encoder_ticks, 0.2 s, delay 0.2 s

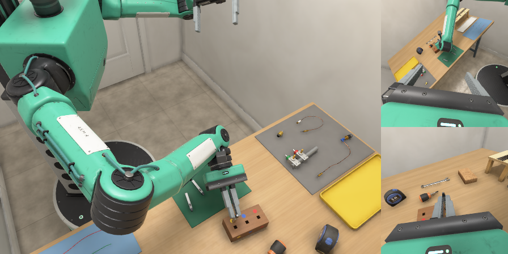R joints 97 49 -123 109 -141 111 135, 590 -449 105, 27 -87 -41, -95 -30 1, 7. L joints 76 23 -38 105 -83 89 -40, 536 2 400, 3 -76 -65, -88 29 -39, 110. Torso joints 580. Camera 483 -776 842, -2 65 -76, 100 2 -1
3154,2604,654,3284,448,3308,3581,7,2911,2308,1619,3238,1100,3063,1597,110,580

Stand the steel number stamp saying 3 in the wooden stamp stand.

3158,2592,584,3303,355,3303,3590,0,2911,2308,1619,3238,1100,3063,1597,110,580
